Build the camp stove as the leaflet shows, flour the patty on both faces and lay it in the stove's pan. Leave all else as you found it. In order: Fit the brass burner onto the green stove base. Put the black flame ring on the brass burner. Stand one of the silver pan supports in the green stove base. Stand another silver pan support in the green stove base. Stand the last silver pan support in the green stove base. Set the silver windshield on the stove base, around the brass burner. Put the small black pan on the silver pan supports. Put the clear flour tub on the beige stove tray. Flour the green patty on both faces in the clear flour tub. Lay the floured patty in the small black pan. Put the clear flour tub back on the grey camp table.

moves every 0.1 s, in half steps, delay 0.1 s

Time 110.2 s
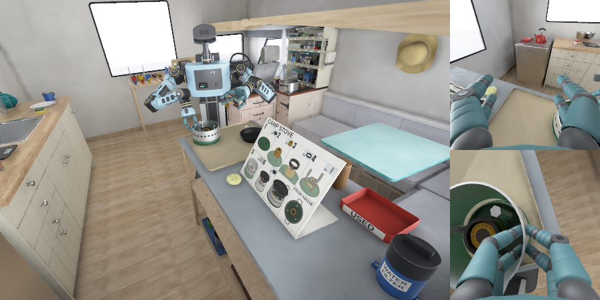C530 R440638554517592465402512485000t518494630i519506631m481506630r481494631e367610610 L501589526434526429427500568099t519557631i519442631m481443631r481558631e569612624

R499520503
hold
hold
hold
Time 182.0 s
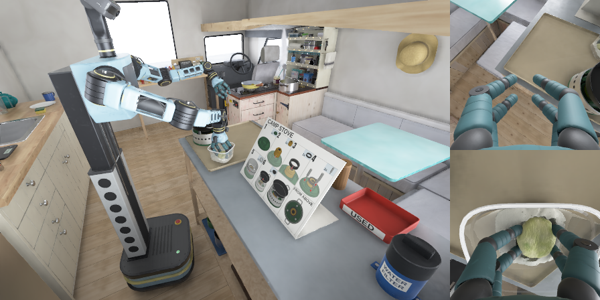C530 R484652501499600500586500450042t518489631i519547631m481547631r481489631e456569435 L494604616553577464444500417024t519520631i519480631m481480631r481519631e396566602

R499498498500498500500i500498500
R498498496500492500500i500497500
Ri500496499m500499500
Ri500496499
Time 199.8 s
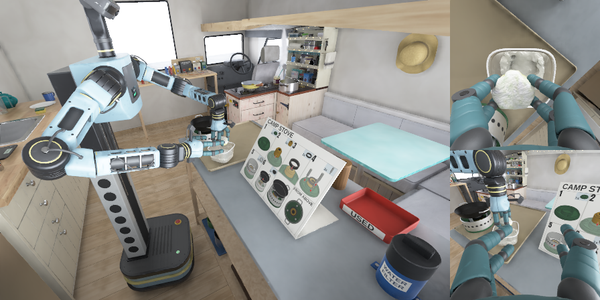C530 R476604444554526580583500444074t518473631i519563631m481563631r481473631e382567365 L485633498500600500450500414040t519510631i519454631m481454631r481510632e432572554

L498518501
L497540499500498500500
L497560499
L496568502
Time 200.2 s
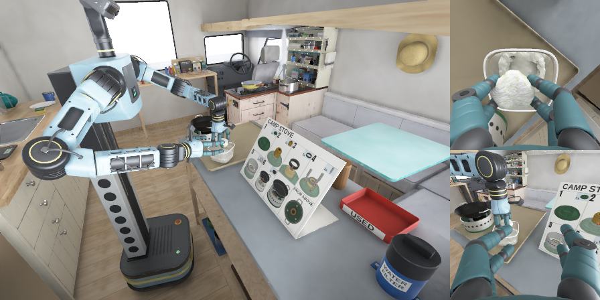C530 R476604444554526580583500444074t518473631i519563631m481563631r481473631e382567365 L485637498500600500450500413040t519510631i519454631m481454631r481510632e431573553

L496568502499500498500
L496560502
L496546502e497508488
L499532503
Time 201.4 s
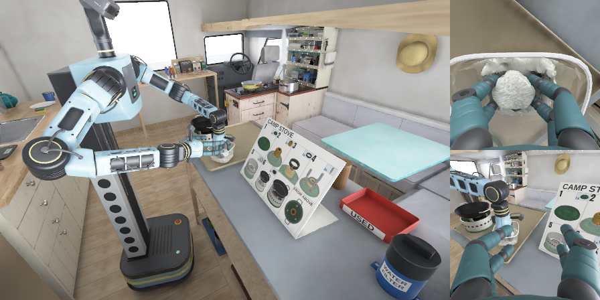C530 R476604444554526580583500444074t518473631i519563631m481563631r481473631e382567365 L484653498500600500448500415040t519510631i519454631m481454631r481510631e429578548

L498498501500492500500m500504501
L498498501m500503500
Lm500502500
Lm500501500
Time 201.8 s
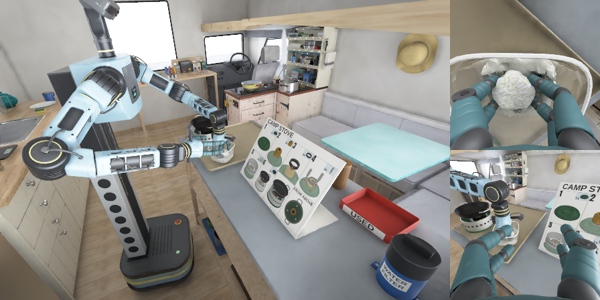C530 R476604444554526580583500444074t518473631i519563631m481563631r481473631e382567365 L484653498500600500450500413040t519510631i519454631m481455631r481510631e429578548

hold
hold
hold
hold
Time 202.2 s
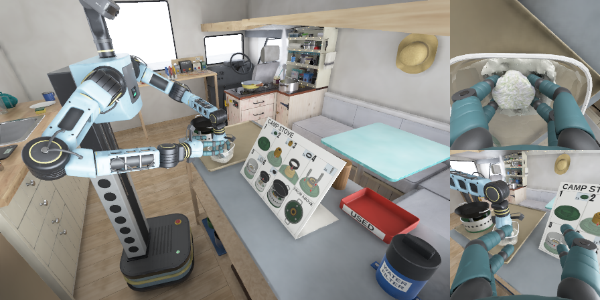C530 R476604444554526580583500444074t518473631i519563631m481563631r481473631e382567365 L484653498500600500450500413040t519510631i519454631m481455631r481510631e429578548

hold
L499486503
L499472503
L499448503
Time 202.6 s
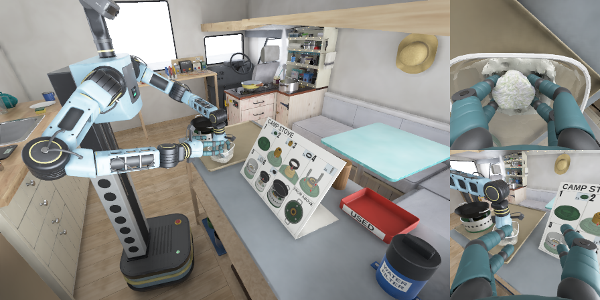C530 R476604444554526580583500444074t518473631i519563631m481563631r481473631e382567365 L485652498500600500450500413040t519510631i519454631m481455631r481510631e429578548

L498428501
L498412501
L497406503
L492396512500502500500e514464535
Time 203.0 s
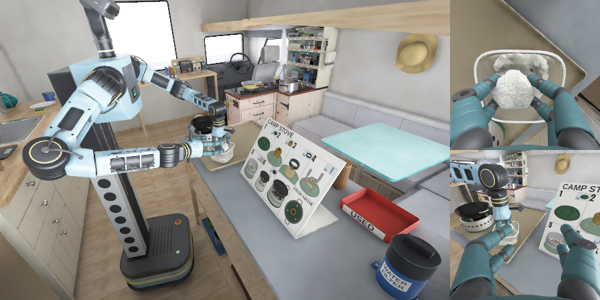C530 R476604444554526580583500444074t518473631i519563631m481563631r481473631e382567365 L485640498500600500451500413040t519510631i519454631m481455631r481510631e431575552

L485390526
L475392546498504501500
L462404567
L451434592501506502500
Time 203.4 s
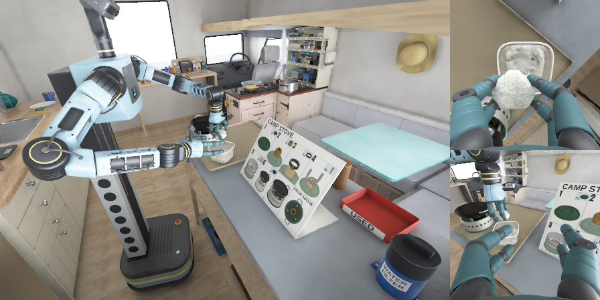C530 R476604444554526580583500444074t518473631i519563631m481563631r481473631e382567365 L482623503501600499449500414040t519510631i519454631m481455631r481510631e432570560

L442464610501506502500
L437486618501508502500
L434496622e429492604
L435500624501506502500e422484601
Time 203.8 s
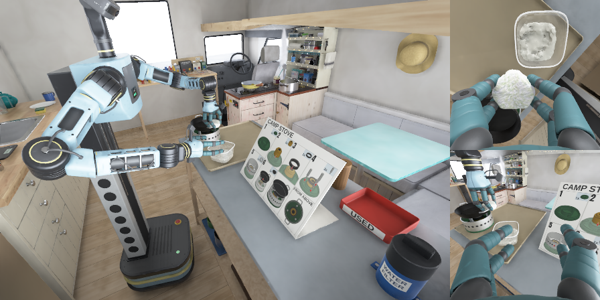C530 R476604444554526580583500444074t518473631i519563631m481563631r481473631e382567365 L474616520501600499446500416040t519510631i519454631m481455631r481510631e425569577

L434502622501508502500
L438502620501508502500
L441504612501508502500
L449506595
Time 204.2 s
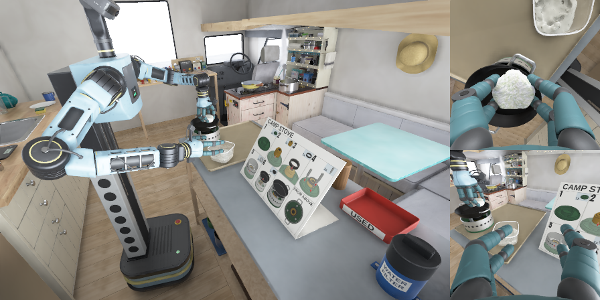C530 R476604444554526580583500444074t518473631i519563631m481563631r481473631e382567365 L464616540501600499443500418040t519510631i519454631m481455631r481510631e411566593

L460508573501504502500
L476506544
hold
hold
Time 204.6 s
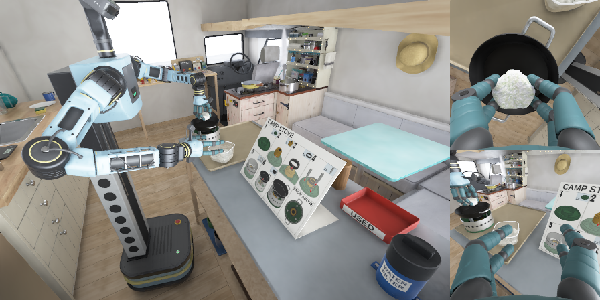C530 R476604444554526580583500444074t518473631i519563631m481563631r481473631e382567365 L458618552500600499441499419040t519510631i519454631m481455631r481510631e399563602

hold
hold
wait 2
L497518499
L497536499
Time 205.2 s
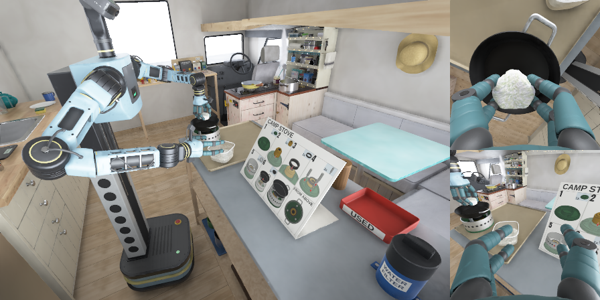C530 R476604444554526580583500444074t518473631i519563631m481563631r481473631e382567365 L458618552500600499441499419040t519510631i519454631m481455631r481510631e399562602

L497550499501500502500
L497552499
L498544501
L496532502
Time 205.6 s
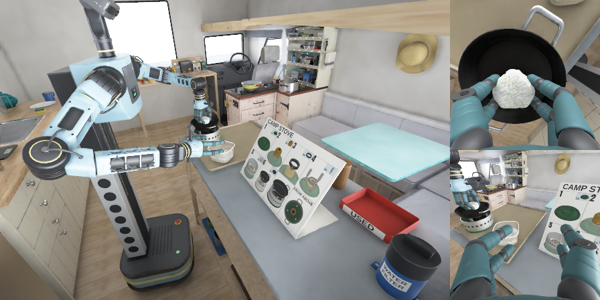C530 R476604444554526580583500444074t518473631i519563631m481563631r481473631e382567365 L458625552499600500441499419040t519510631i519454631m481455631r481510631e399565601

L496518500
hold
hold
L498500501
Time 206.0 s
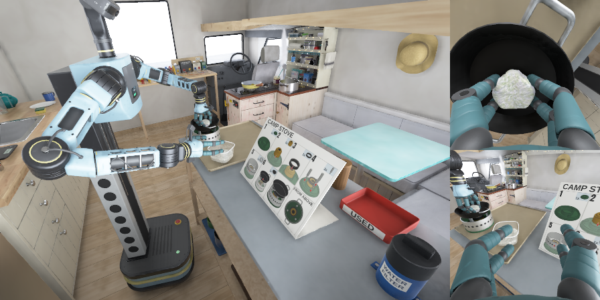C530 R476604444554526580583500444074t518473631i519563631m481563631r481473631e382567365 L457629552499600500441499419040t519510631i519454631m481455631r481510631e399566600

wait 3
Lt500509500i500492500m500492500r500509500
Lt500515500i500493501m500493501r500509499
Lr500509499
Li500494500m500494500r500510500
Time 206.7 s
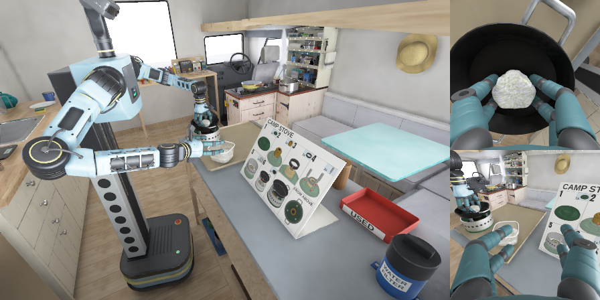C530 R476604444554526580583500444074t518473631i519563631m481563631r481473631e382567365 L457629552499600500441499419051t519517631i519450631m481450631r481515631e399566600

Li500493500m500493500r500508500
Li500493500m500493500
Li500494500m500494500
Li500496500m500495500
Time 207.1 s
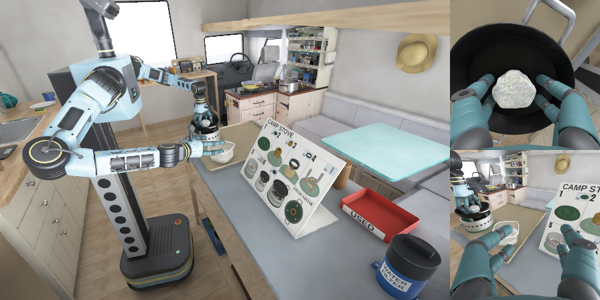C530 R476604444554526580583500444074t518473631i519563631m481563631r481473631e382567365 L457629552499600500441499419066t519525631i519443632m481443632r481524631e399566600

hold
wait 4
L499500498
hold
hold
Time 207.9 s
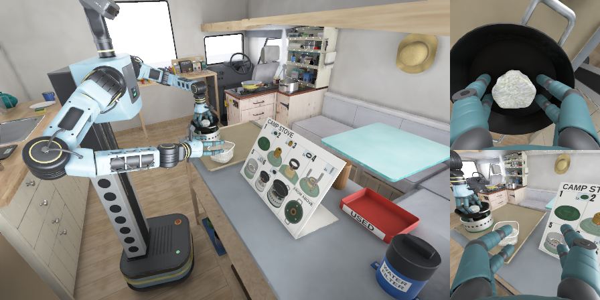C530 R476604444554526580583500444074t518473631i519563631m481563631r481473631e382567365 L457629552499600500441499419071t519525631i519438632m481438632r481525631e399566600

hold
L498480501t500495500i500505500m500505500r500495500
L498458501i500511500m500511500
L498436505499500498500t500495500
L497426512496502495500i500510499m500510499r500497500e490466518
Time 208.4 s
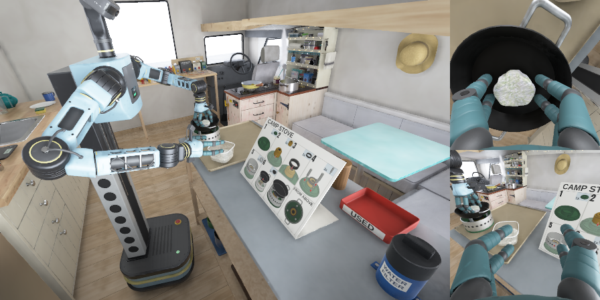C530 R476604444554526580583500444074t518473631i519563631m481563631r481473631e382567365 L458627552499600500441499419063t519522631i519442632m481442632r481522631e399566601

L495434537487506491500i500510499m500510499r500498500e458452534
L492450561477510484500i500510499m500510499e427446542
L490468581471514480500i500512500m500512500
L489478588469516479500i500512500m500512500
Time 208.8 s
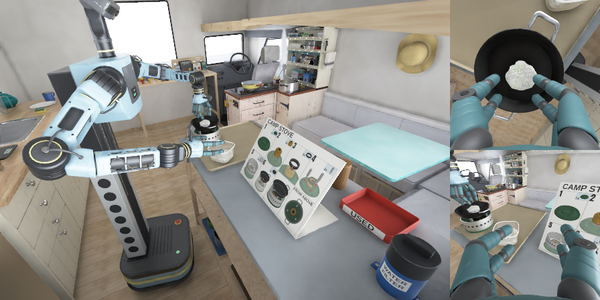C530 R476604444554526580583500444074t518473631i519563631m481563631r481473631e382567365 L457616557504600493439497421049t519520631i519455631m481454631r481520631e393559605

L489482588469514479500i500512500m500513500
L494484584470514478500i500512500m500512500
L496488570476510480500i500512500m500512500
L498490554482508484500i500512500m500512500
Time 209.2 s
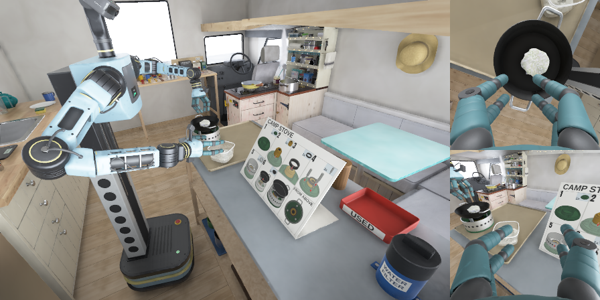C530 R476604444554526580583500444074t518473631i519563631m481563631r481473631e382567365 L456613571514596475431491428036t519519631i519468631m481467631r481519631e377550610

L497494532t500497499i500503499m500503499r500496499
Lt500490496i500512496m500513496r500485495
Lt500499500i500502500m500502500r500498500
Lt500494498i500512497m500512497r500491497
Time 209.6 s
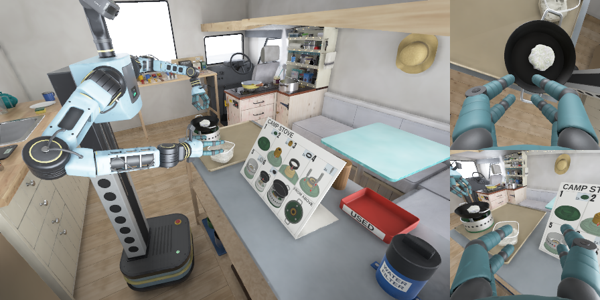C530 R476604444554526580583500444074t518473631i519563631m481563631r481473631e382567365 L456611577519592466428490431023t519516630i519477630m481477630r481516630e372546611

Lt500506502i500500502m500500502r500508502
Lr500507502
hold
B500500499
